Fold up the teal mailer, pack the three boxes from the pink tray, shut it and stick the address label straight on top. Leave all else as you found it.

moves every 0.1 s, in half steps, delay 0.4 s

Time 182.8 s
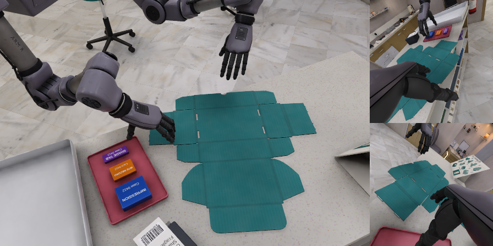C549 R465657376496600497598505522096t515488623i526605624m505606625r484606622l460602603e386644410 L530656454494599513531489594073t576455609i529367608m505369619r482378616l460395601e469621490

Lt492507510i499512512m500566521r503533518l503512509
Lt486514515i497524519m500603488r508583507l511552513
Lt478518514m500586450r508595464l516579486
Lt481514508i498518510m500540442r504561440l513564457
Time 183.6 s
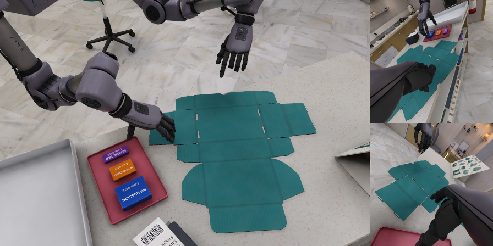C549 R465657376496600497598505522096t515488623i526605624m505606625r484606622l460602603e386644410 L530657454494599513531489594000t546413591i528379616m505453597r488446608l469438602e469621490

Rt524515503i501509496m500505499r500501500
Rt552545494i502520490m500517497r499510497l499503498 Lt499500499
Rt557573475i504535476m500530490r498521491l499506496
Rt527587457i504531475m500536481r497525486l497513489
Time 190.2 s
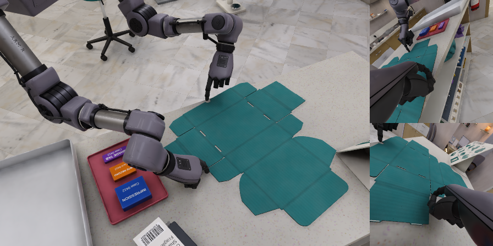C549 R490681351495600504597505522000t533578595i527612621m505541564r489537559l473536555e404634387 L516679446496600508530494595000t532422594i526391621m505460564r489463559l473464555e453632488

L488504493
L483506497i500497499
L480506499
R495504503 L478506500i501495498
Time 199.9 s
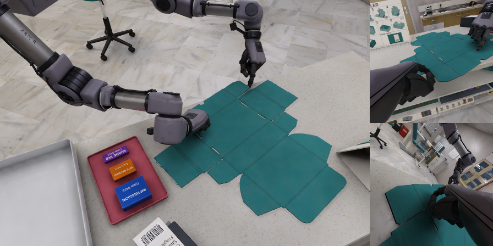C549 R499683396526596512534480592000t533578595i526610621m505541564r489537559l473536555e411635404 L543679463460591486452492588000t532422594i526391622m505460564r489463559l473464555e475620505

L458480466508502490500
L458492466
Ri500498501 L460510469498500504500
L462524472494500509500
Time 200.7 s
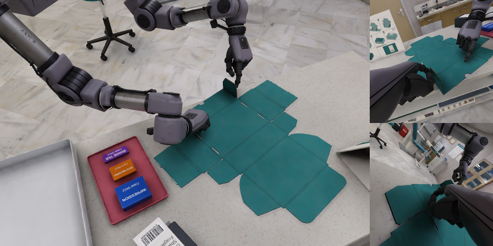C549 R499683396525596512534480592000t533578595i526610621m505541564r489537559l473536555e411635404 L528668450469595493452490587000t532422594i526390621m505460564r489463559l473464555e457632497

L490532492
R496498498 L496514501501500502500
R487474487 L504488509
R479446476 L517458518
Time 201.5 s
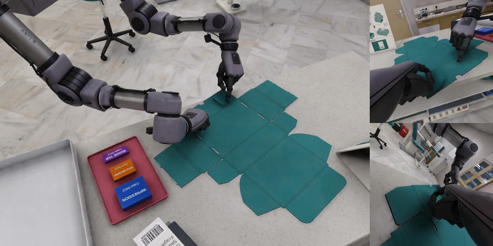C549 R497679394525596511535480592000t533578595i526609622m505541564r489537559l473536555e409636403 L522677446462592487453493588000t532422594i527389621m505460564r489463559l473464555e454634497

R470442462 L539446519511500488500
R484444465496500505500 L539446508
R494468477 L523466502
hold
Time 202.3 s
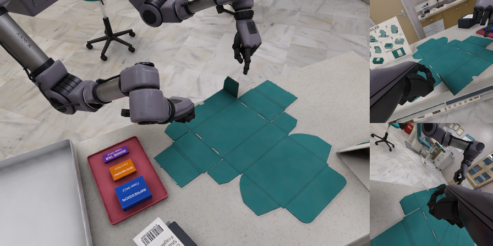C549 R486657381514599501536494593000t533578595i526610621m505541564r489537559l473536555e408635396 L537655454474597497451489587000t532422594i526390621m505460564r489463559l473464555e464627497

R424530483507540507500 L463510469498544489500
R407536483510550508500 L451514458497552488500
R413542486512548507500 L451510456497554488500
R438564483511532502500 L456506452497556488500
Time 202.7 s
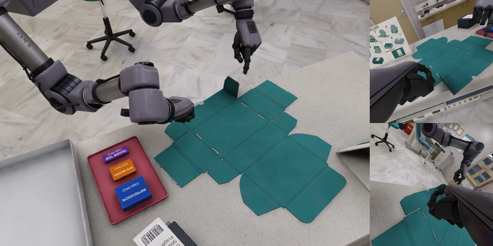C549 R485657381513599502539493592000t533578595i526610621m505541564r489537559l473536555e404637395 L536655454474597498454489588000t532422594i526390621m505460564r489463559l473464555e464627496

R461582481508512497500 L458508451497554488500
R482580488509502492500 L459512453498552489500
R496566498509500489500 L463522455498548489500
R502550503 L475556469498532494500
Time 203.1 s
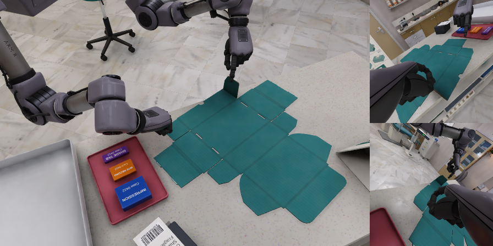C549 R468664378509599504566491575000t533578595i526610621m505541564r489537559l473536555e384642392 L528657446483598504485494599000t532422594i526390621m505460564r489463559l473464555e461627490

R504534502 L486586486
R503518505501500497500 L493588497
R501506502 L498568501
Ri500499501 L500552500
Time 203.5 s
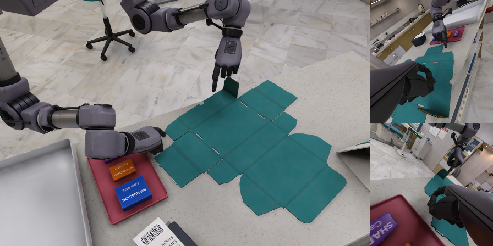C549 R463681376514598511569482570000t533578595i526610621m505541564r489537559l473536555e372643390 L519662435495600506527495596000t532422594i526390621m505460564r489463559l473464555e457626480

R501502502 L499540503
R506502506 L499522503
R508504509
R509504511
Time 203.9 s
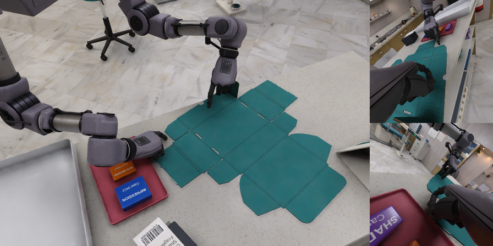C549 R464684376516598512569480570000t533578595i527611620m505541564r489537559l473536555e372643390 L517677434494600507529495596000t532422594i526390621m505460564r489463559l473464555e456627481

R509504511 Li500504502
R506504506497500502500
Li500505502
R502506503i500503499
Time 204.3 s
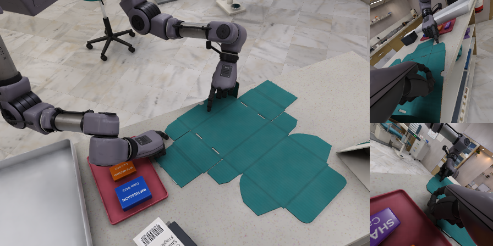C549 R466684377516598512568480570000t533578595i526610621m505541564r489537559l473536555e373643391 L518681434494600503530499596000t532422594i527387620m505460564r489463559l473464555e457627483

hold
Ri500504499 L497516502509498496500i499505502
R505506504
R506504506i501505498
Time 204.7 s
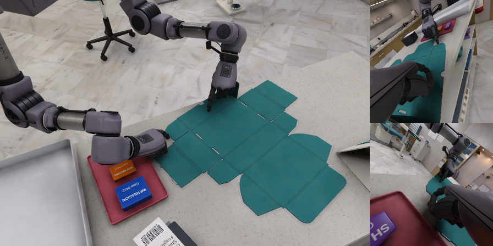C549 R466684378517598512568479571000t533578595i526607622m505541564r489537559l473536555e374643392 L518680434493600503530499596000t532422594i527388621m505460564r489463559l473464555e457627483

R507492507498502501500i501506498 Li499506502
R507478507500502500500i501507498
R511462509 Li499507503
R514456510501500497500i501509497
R514468510i501510496 L497516502i499507503
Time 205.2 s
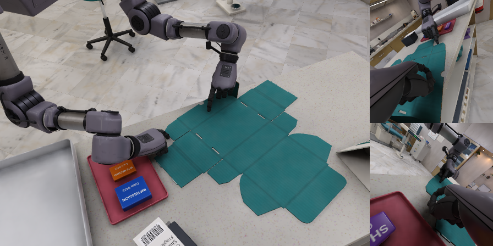C549 R467684378517598513568479571000t533578595i526606623m505541564r489537559l473536555e374643392 L518680434494600503530499595000t532422594i527388621m505460564r489463559l473464555e457627483

Ri501512496
Ri501512496 Li499508503
Ri501513495
Ri502514495
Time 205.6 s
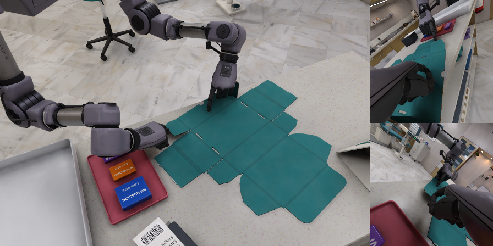C549 R468677380518597513567478571000t533578595i526602624m505541564r489537559l473536555e375643392 L518680434494600503530499596000t532422594i527389621m505460564r489463559l473464555e457627483

R507498507502502499500i502514494
R511492509503502498500i502514494
R505496504502502496500i502515493
R486510490i502516492
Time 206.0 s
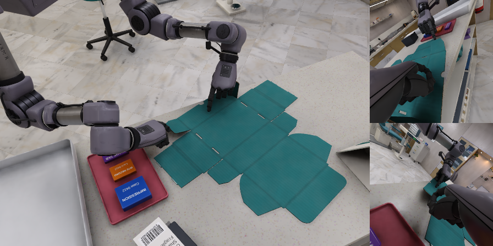C549 R468676380518597513567478571000t533578595i526604624m505541564r489537559l473536555e375643392 L517680434494600502530499596000t532422594i526390621m505460564r489463559l473464555e456627483

R474534483i501512494 Li499506502
R477556484496502505500i500502499
R494552494498500504500i499494503
R511530509503500498500i499491505
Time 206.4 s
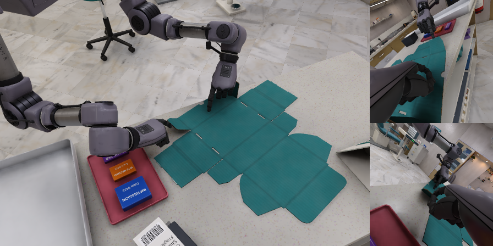C549 R469674380521596516567474570000t533578595i527614620m505541564r489537559l473536555e374643390 L518680434494600502530500595000t532422594i526390622m505460564r489463559l473464555e456627483

R520502516504500492500i500495502 Li499508502
R518480517i499495502
R519464518498500501500i499495502 Li499509503
R523452521496500508500 Li499509503
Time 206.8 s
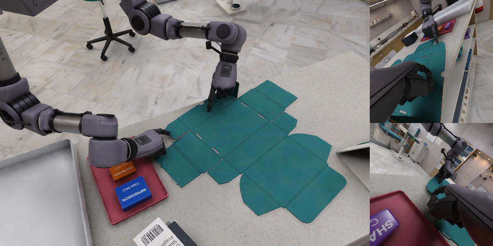C549 R467685378521597516567474569000t533578595i527616619m505541564r489537559l473536555e372643390 L518680434494600503530499595000t532422594i527388621m505460564r489463559l473464555e456627483

R533446524489496509500i500499501 Li499509503
R540454524485486510500 Li499510503
R545468525487482509500
R547482527489484505500
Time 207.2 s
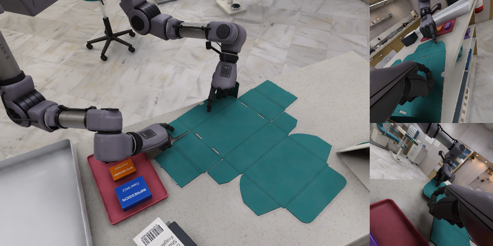C549 R471679382522596516567474569000t533578595i527611621m505541564r489537559l473536555e375643393 L518680434494600503530499595000t532422594i527389621m505460564r489463559l473464555e456627483

R544500531494488499500 Li499510504
R537520531503494493500 Li499511504
R533534528508500490500 Li499511504
R529542526508500490500
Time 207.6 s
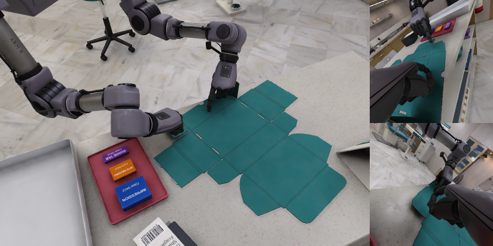C549 R481671388514599508560485578000t533578595i526611621m505541564r489537559l473536555e394642403 L518680434494600503530499595000t532422594i527389621m505460564r489463559l473464555e456627483

R524546522506500491500
R518550517
R509540511
R503520505
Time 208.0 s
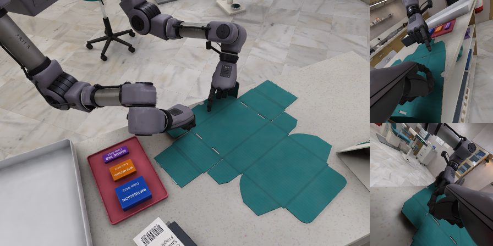C549 R489677394520597512557479579000t533578595i526611621m505541564r489537559l473536555e399641407 L518680434494600503530499595000t532422594i527389621m505460564r489463559l473464555e456627483

R490484492 L498494504i499511504
R472446480i500499500 L501450504
R459418467494500506500 L506416506506496498500i499508502
R452414457487500516500 L514406503504492499500i500496498
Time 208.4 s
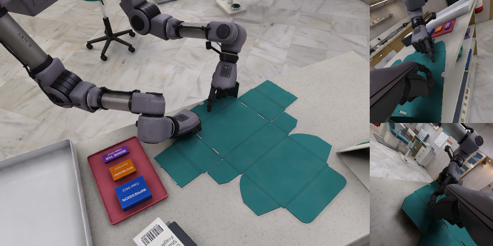C549 R492684397522597514557476579000t533578595i527611621m505541564r489537559l473536555e400640408 L518680434494600503530499595000t532422594i526390621m505460564r489463559l473464555e456627483

R460420450484500520500 L518426502503484505500i501492497
R475420440489500517500 L517450501503474508500i501491497
R488436446494500509500 L516472502501466509500
R496470469498500504500 L516480499501464509500i500497499
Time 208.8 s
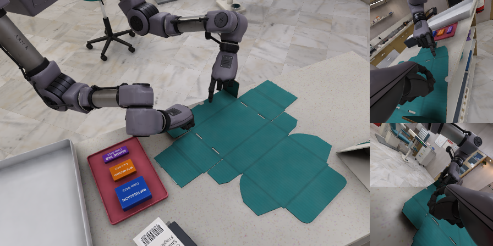C549 R484670390517598509558483580000t533578595i526610621m505541564r489537559l473536555e397641405 L519666435494600506527496596000t532422594i525399624m505460564r489463559l473464555e456626481

L520482501501464509500
L521482503501464509500
R501500502 L516486499500472507500
L507492496499486503500
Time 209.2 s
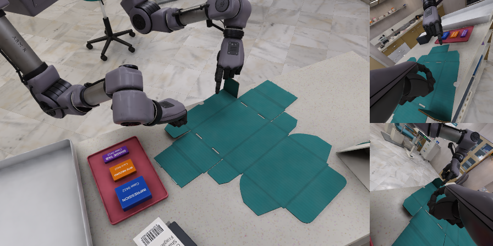C549 R481657380511599503559491580000t533578595i526610621m505541564r489537559l473536555e399639397 L522659435488599505508496600000t532422594i526391621m505460564r489463559l473464555e458625481

hold
hold
hold
R465524487 L487510502499522496500
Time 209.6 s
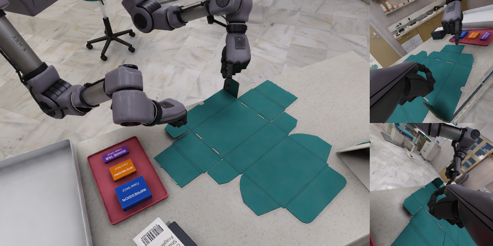C549 R481657380510599503559491580000t533578595i526610621m505541564r489537559l473536555e399639395 L525655435481598502485495599000t532422594i526390621m505460564r489463559l473464555e459625482

R431550476 L474518501499546488500
R425570473505500497500 L466526499500558486500
R448576479508500490500 L469532497499554488500
R471580486512500485500 L482556498499536491500
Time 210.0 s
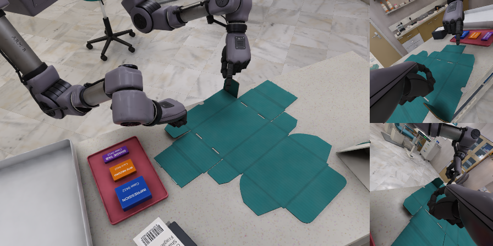C549 R479659380510599504559491580000t533578595i526610621m505541564r489537559l473536555e397639394 L525656435483599503491496599000t532422594i526390621m505460564r489463559l473464555e459625482

R483576489513500484500 L487582499499518496500
R490546492508500490500 L488586501
R498516497 L494572499
R503502501 L502556499
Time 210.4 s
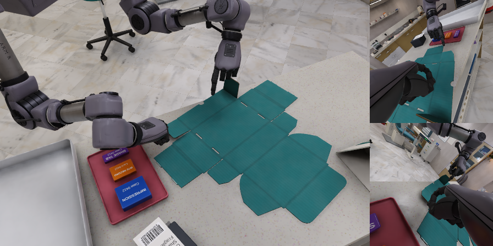C549 R467675375516598509558483580000t533578595i526610621m505541564r489537559l473536555e378642388 L519664434494600506526496596000t532422594i526390621m505460564r489463559l473464555e457625480

R501504502502500499500 L503542501
R502518503504500495500 L500522500
R505532504506500491500 L496520501
R505526504508500490500 L494516499
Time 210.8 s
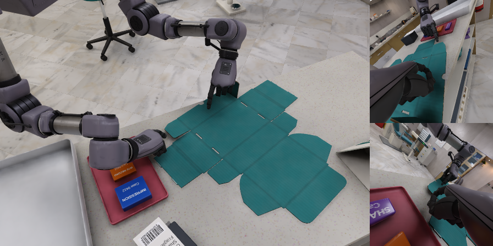C549 R466681375520597512557478579000t533578595i526610621m505541564r489537559l473536555e375641386 L517678434494600507529495596000t532422594i526390621m505460564r489463559l473464555e456626481

R506514506509500489500
R511506509509500492500 Li500504502
R516502513506500494500 Li500504502
R516492513502500496500 Li499505502
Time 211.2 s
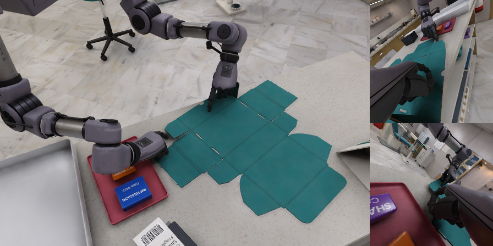C549 R467685376525596516556473578000t533578595i526610621m505541564r489537559l473536555e374641386 L518681434494600503530499596000t532422594i527386620m505460564r489463559l473464555e457626482

R512482511 Li499506503
R513470508497500502500 Li499507503
R514464510494500506500i500501500 Li499507503
R516462513492500510500
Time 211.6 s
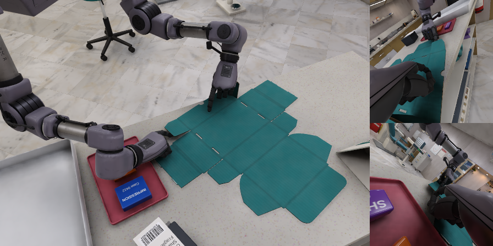C549 R471685379530593521554465577000t533578595i526609621m505541564r489537559l473536555e376642387 L518681434494600503530499596000t532422594i527387620m505460564r489463559l473464555e457627483

R516464513489500512500 Li499507503
R510476508 Li499507503
R501490502498500504500
R496500498 Li499507502
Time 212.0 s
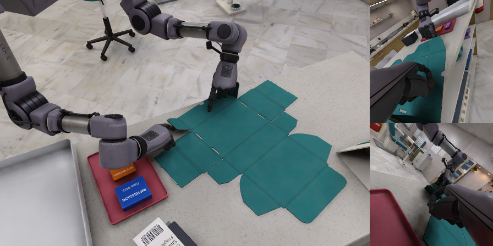C549 R474680381528594519555469577000t533578595i526609622m505541564r489537559l473536555e378642389 L518681434494600503530499596000t532422594i527388621m505460564r489463559l473464555e457627483

Ri500502499
R501498502 Li499507502
R512484511494500506500 Li499509503
R526468524488500515500
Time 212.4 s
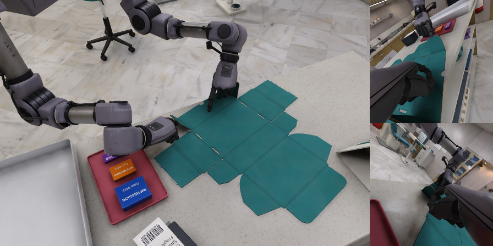C549 R475676382523596515556475579000t533578595i526610622m505541564r489537559l473536555e383642393 L518680434494600503530499596000t532422594i527388621m505460564r489463559l473464555e457627483

R537470533488502515500
R539484534492502510500
R538506532500500500500 Li499509503
R537524531504500492500
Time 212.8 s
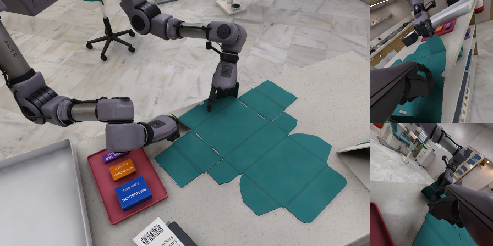C549 R478673385518598511557480580000t533578595i526610621m505541564r489537559l473536555e389642397 L518680434494600502529500596000t532422594i527389621m505460564r489463559l473464555e457627483

R530538528508500490500 Li499510503
R527544526508500490500
R522548519
R514548514
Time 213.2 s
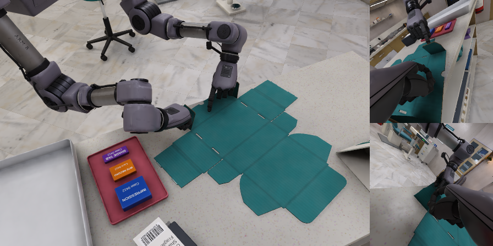C549 R486673392517598510558482579000t533578595i527611621m505541564r489537559l473536555e398641406 L518680434494600503530499595000t532422594i527389621m505460564r489463559l473464555e457627483

R508532509 Li499510504
R501516504500500500500i500499500
Ri500497501
R497506502 L496514505
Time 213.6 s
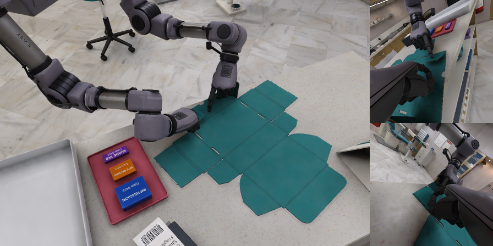C549 R492683396521597514557476579000t533578595i527612621m505541564r489537559l473536555e400640407 L518680434494600502530500596000t532422594i527389621m505460564r489463559l473464555e457627483

R482474491 L499478506
R467436476 L500436507i499508502
R456416462488500511500i500497502 L507408503506494498500i500501500
R453416454482500519500i500498501 L514410500504488502500i501493498
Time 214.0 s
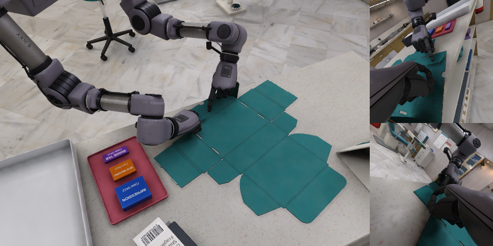C549 R492683396523596515556474579000t533578595i527613619m505541564r489537559l473536555e400640407 L518680434493600502530500596000t532422594i526390622m505460564r489463559l473464555e457627483

R466418446484500520500i500499500 L523428502504472507500i501492497
R481424438490500514500 L526452502502456511500
R491448453496500508500i500501500 L526468499500448514500
L527474497500450514500i500499500
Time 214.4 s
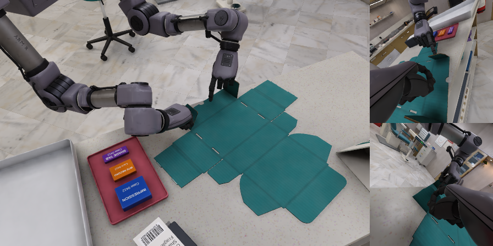C549 R483668389516598508558484580000t533578595i526610622m505541564r489537559l473536555e397641404 L519665435493600505525496597000t532422594i526395623m505460564r489463559l473464555e457626481

R500498500 L520484501501466509500
L507494500501486502500
hold
hold
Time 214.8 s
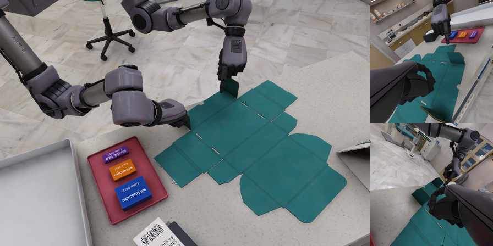C549 R480657380510599503559491580000t533578595i526610621m505541564r489537559l473536555e399639395 L524656434483598502491496599000t532422594i526390621m505460564r489463559l473464555e459625482

hold
B502501491
B507502475
B513502457
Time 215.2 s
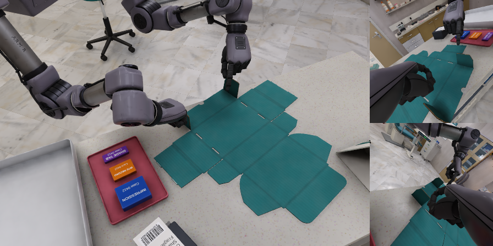C549 R481657380510599504559491580000t533578595i526610622m505541564r489537559l473536555e400638395 L525655434482598502484495599000t532422594i526390621m505460564r489463559l473464555e459625482

B517503445
B518503438
B517503441
B515503449
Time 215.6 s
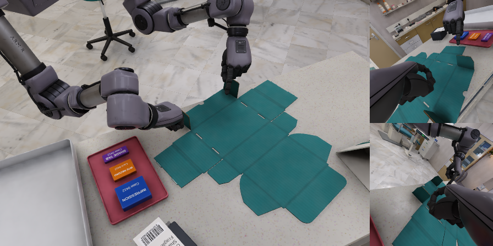C549 R477657374510599503564491576000t533578595i526610622m505541564r489537559l473536555e397639394 L525655425482598503491495600000t532422594i526390621m505460564r489463559l473464555e462625476

R498502501 B511502464
B505501482
hold
hold
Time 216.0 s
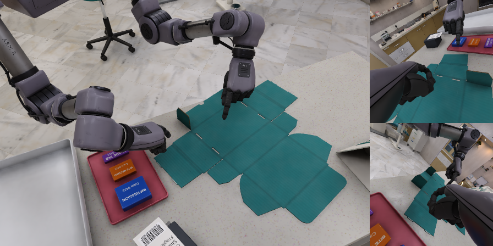C549 R466657356510599501576491564000t533578595i526610622m505541564r489537559l473536555e391639390 L522655398483598506509495600000t532422594i526390621m505460564r489463559l473464555e470625460

hold
L502500499
hold
hold
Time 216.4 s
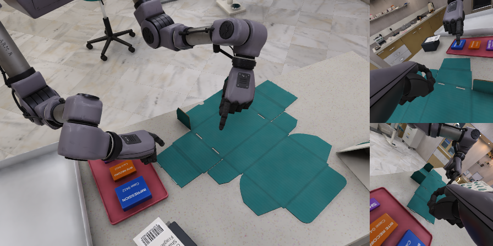C549 R464658354510599501578491562000t533578595i526610622m505541564r489537559l473536555e390639390 L521655394483598507512495599000t532422594i526390621m505460564r489463559l473464555e470625457

R519514492504510502500 L519514514502480503500
R539528483507520503500 L539526527504460507500
R550532481509522503500 L548530533506452508500
R550532481509524503500 L548530528506450508500
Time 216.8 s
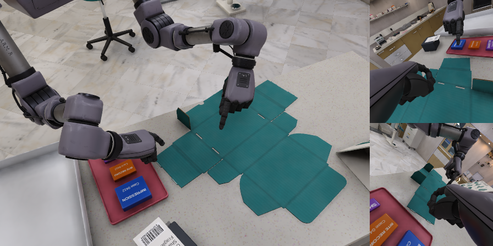C549 R464657354510599501578491562000t533578595i526610622m505541564r489537559l473536555e390639390 L521655394483598506512496599000t532422594i526390621m505460564r489463559l473464555e470625458

R547532481508524504500 L547530524504450507500
R547532481507524503500 L546530522506450506500
R550534481508524502500 L546530522506450506500
R550532481509524503500 L545528518504452507500
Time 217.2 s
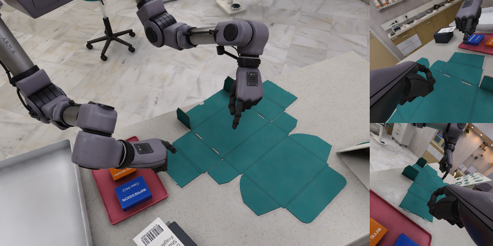C549 R472663351508600506586490550000t533578595i526610622m505541564r489537559l473536555e394637389 L529660399476597504484492598000t532422594i526390621m505460564r489463559l473464555e472627462

R550532481509524503500 L549530516506450508500
R548528482507522503500 L548526514504454507500
R531518489503514501500 L530516509504472502500
R511506498500506500500 L509506503502490499500
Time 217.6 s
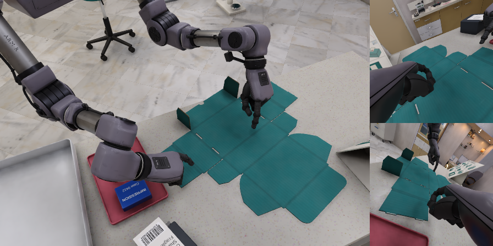C549 R483671346506599512594490532000t533578595i526610622m505541564r489537559l473536555e403632388 L540667404470595497447486583000t532422594i526390621m505460564r489463559l473464555e475629467

hold
L497502499500500500500
R502500499
R502502499 L499502498
